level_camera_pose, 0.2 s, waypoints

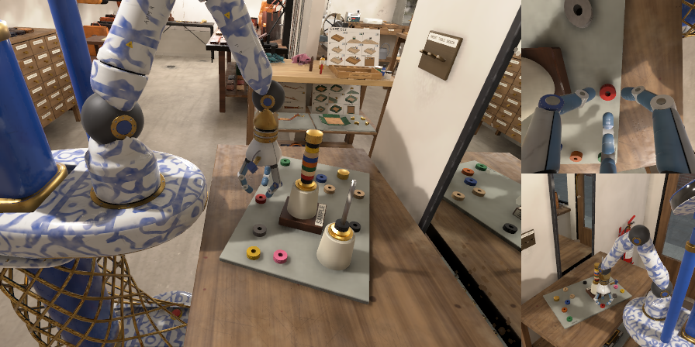R 28 463 648, -1 100 0, -66 -1 75, 44, tips 0 -30 146, 26 15 146, -26 15 146. Base. Camera 1382, 3 54 84, 100 -6 0
R507616412499600500434499575044t500500500i500500500m500500500 B500500500

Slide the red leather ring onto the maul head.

R507616412500600501434499575044t500501500i499499500
